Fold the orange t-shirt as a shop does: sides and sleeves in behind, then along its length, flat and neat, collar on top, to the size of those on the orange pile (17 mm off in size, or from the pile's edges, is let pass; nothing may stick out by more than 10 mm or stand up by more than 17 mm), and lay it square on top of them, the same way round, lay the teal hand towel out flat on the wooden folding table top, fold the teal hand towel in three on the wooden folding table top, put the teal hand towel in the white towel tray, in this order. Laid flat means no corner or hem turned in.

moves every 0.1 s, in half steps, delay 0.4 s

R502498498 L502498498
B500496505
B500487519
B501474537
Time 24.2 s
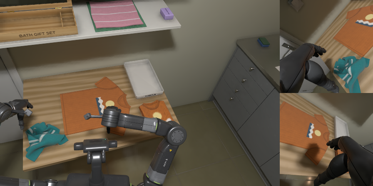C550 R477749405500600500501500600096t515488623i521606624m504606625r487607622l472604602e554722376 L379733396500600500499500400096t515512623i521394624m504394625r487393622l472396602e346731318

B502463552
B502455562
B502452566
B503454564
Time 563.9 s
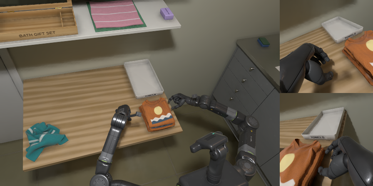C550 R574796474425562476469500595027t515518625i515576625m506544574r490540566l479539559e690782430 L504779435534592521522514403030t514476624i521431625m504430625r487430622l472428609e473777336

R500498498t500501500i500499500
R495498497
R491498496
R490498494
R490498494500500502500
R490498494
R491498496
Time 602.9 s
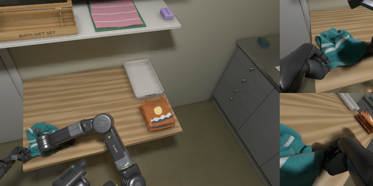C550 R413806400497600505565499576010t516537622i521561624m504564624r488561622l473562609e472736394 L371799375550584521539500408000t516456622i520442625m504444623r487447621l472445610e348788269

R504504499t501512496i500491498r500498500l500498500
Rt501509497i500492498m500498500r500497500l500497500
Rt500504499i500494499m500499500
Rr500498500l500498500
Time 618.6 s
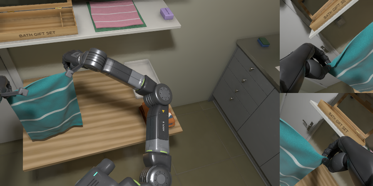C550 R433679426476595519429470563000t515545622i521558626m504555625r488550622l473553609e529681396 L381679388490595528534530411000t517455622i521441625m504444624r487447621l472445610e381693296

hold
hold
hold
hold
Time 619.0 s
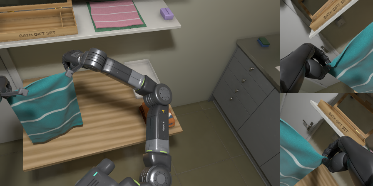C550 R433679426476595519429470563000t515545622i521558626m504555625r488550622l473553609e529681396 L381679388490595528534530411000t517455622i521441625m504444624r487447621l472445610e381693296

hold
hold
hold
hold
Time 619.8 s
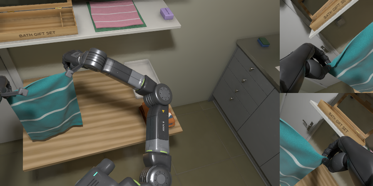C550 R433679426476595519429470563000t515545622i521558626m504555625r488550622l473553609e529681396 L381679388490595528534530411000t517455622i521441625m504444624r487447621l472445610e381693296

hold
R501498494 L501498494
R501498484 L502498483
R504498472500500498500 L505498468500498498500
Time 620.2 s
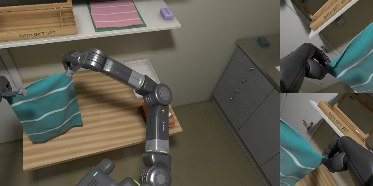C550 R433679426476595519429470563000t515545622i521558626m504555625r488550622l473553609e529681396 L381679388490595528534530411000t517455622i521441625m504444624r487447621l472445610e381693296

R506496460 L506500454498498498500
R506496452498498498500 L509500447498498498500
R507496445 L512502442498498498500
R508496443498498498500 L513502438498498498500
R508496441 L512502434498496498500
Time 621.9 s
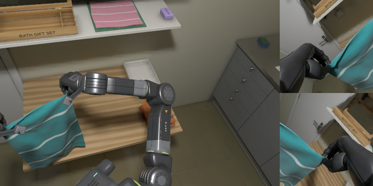C550 R438679391479597514425475561000t515545622i521558626m504555625r488550622l473553609e531676394 L389682349490597523540525412000t517455622i521441625m504444624r487447621l472445610e367694271

R502498489 Le499500494
L502498498
hold
hold
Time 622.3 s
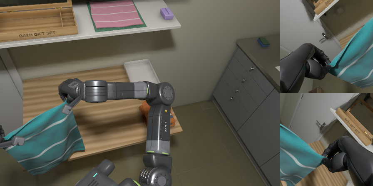C550 R439679383480597513424476561000t515545622i521558626m504555625r488550622l473553609e530674393 L390682340490597522542524412000t517455622i521441625m504444624r487447621l472445610e365690261

hold
hold
R504496499
hold
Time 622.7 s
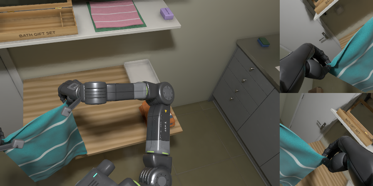C550 R439679382480597513424476561000t515545622i521558626m504555625r488550622l473553609e530674393 L391683339491597522542524412000t517455622i521441625m504444624r487447621l472445610e365690260

R504498499
hold
hold
hold
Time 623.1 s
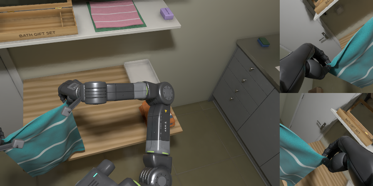C550 R439679382480597513424476561000t515545622i521558626m504555625r488550622l473553609e530674393 L391683339491597522542524412000t517455622i521441625m504444624r487447621l472445610e365690260

hold
hold
B500500499
B499502490
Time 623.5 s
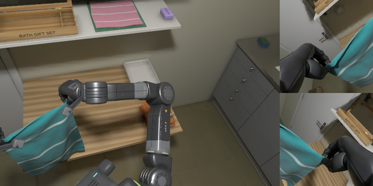C550 R439679382480597513424476561000t515545622i521558626m504555625r488550622l473553609e530674393 L391683339491597522542524412000t517455622i521441625m504444624r487447621l472445610e365690260

B497506475
B496510458
B495512445
B493515434
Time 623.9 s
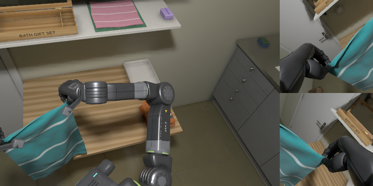C550 R439679382480597513424476561000t515545622i521558626m504555625r488550622l473553609e530674393 L391683339491597522542524412000t517455622i521441625m504444624r487447621l472445610e365690261

B493516430
B493516429
B494514435
B494513442
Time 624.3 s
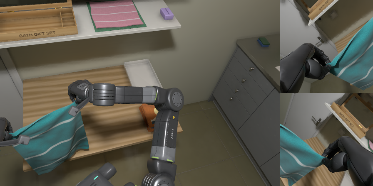C550 R450679383481597515431476569000t515545622i521558626m504555625r488550622l473553609e541674384 L397682346493597522532524408000t517455622i521441625m504444624r487447621l472445610e362690271

B496510455
B497507470
Ll500501500 B498503487
R502498500
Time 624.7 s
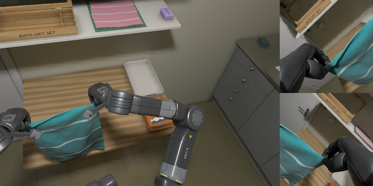C550 R468679382485597519447476581000t515545622i521558626m504555625r488550622l473553609e558674365 L409682356498597523513524404000t517455622i521441625m504444624r487447621l472445610e360690290

hold
hold
hold
hold
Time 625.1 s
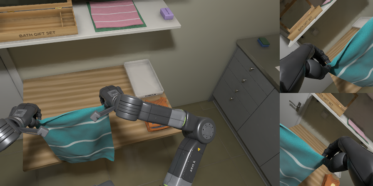C550 R476679380487597520454476586000t514545622i521558626m504555625r488550622l473553609e565674355 L415683360500597524504524403000t517455622i521441625m504444624r487447621l472445610e360690299

hold
hold
hold
hold
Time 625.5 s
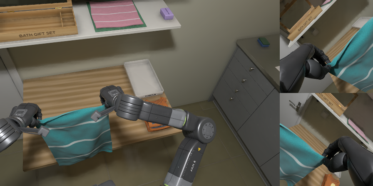C550 R477679380487597520454476586000t514545622i521558626m504555625r488550622l473553609e565674355 L415683360500597524504524403000t517455622i521441625m504444624r487447621l472446610e360690299

hold
hold
hold
hold
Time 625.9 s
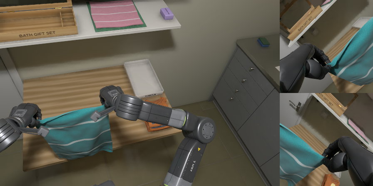C550 R476679380487597520454476586000t514545622i521558626m504555625r488550622l473553609e565674355 L415683360500597524504524403000t517455622i521441625m504444624r487447621l472446610e360690299

hold
hold
hold
hold
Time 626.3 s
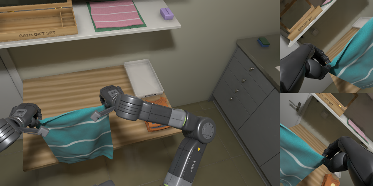C550 R476679380487597520454476586000t514545622i521558626m504555625r488550622l473553609e565674355 L415683360500597524504524403000t517455622i521441625m504444624r487447621l472446610e360690299

hold
hold
hold
hold
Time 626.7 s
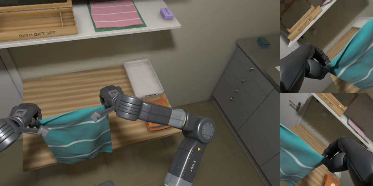C550 R476679380487597520454476586000t514545622i521558626m504555625r488550622l473553609e565674355 L415683360500597524504524403000t517455622i521441625m504444624r487447621l472446610e360690299

hold
hold
hold
hold
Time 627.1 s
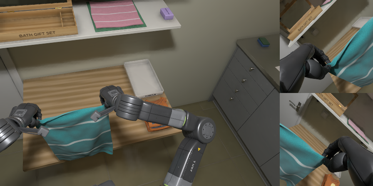C550 R476679380487597520454476586000t514545622i521558626m504555625r488550622l473553609e565674355 L415683360500597524504524403000t517455622i521441625m504444624r487447621l472446610e360690299

hold
hold
hold
hold
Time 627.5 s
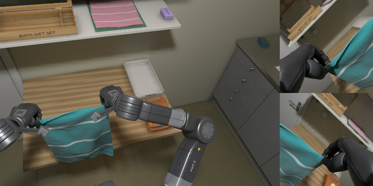C550 R476679380487597520454476586000t514545622i521558626m504555625r488550622l473553609e565674355 L415683360500597524504524403000t517455622i521441625m504444624r487447621l472446610e360690299

hold
hold
hold
hold
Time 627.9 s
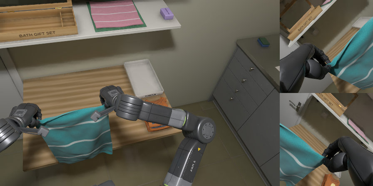C550 R476679380487597520454476586000t514545622i521558626m504555625r488550622l473553609e565674355 L415683360500597524504524403000t517455622i521441625m504444624r487447621l472446610e360690299

hold
hold
hold
hold
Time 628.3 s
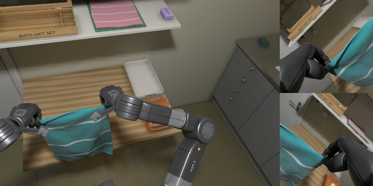C550 R476679380487597520454476586000t514545622i521558626m504555625r488550622l473553609e565674355 L415683360500597524504524403000t517455622i521441625m504444624r487447621l472446610e360690299

hold
hold
hold
hold
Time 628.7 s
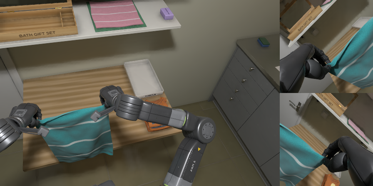C550 R476679380487597520454476586000t514545622i521558626m504555625r488550622l473553609e565674355 L415683360500597524504524403000t517455622i521441625m504444624r487447621l472446610e360690299

R502502498 L502502498
R502510498e497516505 L502510498e502516508
R500520498e494530510 L500520498e503530512
R500532500e490544512 L500532500e503544516
R500540500e492550512 L500540500e503550516
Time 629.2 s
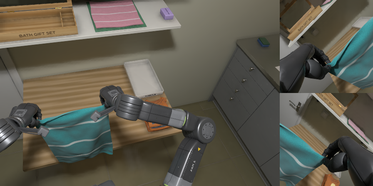C550 R476679380487597520454476586000t514545622i521558626m504555625r488550622l473553609e565674355 L415683360500597524504524403000t517455622i521441625m504444624r487447621l472446610e360690299

R500550500e495558513 L500550500e501558516
R500556500e495560515 L500558498e499562515
R500548498e497552513 L500548498e499552513
R500540498498500500500e496546511 L500540498e501546512
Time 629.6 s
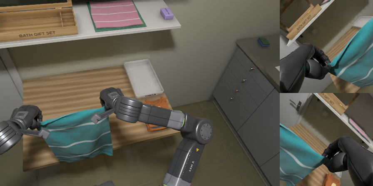C550 R476683380487597520454476586000t514545622i521558626m504555625r488550622l473553609e564679356 L415686360500597524504524403000t517455622i521441625m504444624r487447621l472446610e360695300

R502536498e494542510 L502536498498500500500e501542514
R502542500e494548511 L502542498e499546515
R502544500e495550513 L500544500e499550516
R500540500e495546513 L500540500e497546515
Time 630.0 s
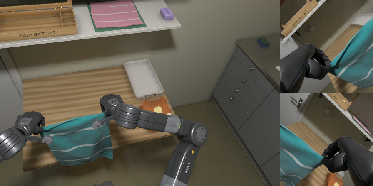C550 R476693381487597520454476586000t514545622i521558626m504555625r488550622l473553609e563690359 L415697361500597524504524403000t517455622i521441625m504444624r487447621l472446610e360706303

R500538498e493544514 L500538498e499546516
R499538496e495544513 L502538498e497544515
R501540496e493546514 L502540498e498546517
R500544498e493550516 L500544500e498550519
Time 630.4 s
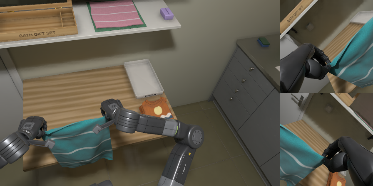C550 R476701381487597519454477586000t514545622i521558626m504555625r488550622l473553609e562699361 L415704361500597523504523403000t517455622i521441625m504444624r487447621l472446610e360715306

R500544500e492550518 L500544498e498550521
R500542500500500498500e492548518 L500542500e498548521
R502542498e492550518 L502542498e498548521
R502542498e492548518 L502542498e498546521
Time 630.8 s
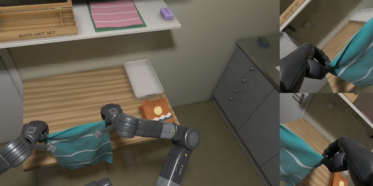C550 R476709381487597519454477586000t514545622i521558626m504555625r488550622l473553609e561708364 L415712361500597523504523403000t517455622i521441625m504444624r487447621l472446610e359724309

R502540498e492548518 L502540498e498544521
R500540498e492548518 L500540498498500498500e496544521
R500544498e490552521 L500544498e494546520
R500544498e489552523 L500544498e494544518
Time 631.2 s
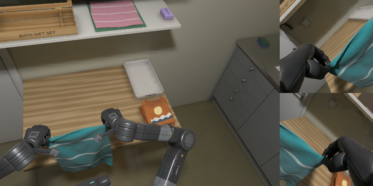C550 R476719382487597519454477586000t514545622i521558626m504555625r488550622l473553609e560718367 L415722362500597523504523403000t517455622i521441625m504444624r487447621l472446610e359734313

R502538498e490546521 L501538496e492534512
R501532496e492542518 L501532496e490528508
R501534496e488544519 L501534496e488530509
R501540496e485550524 L501540496e488534511
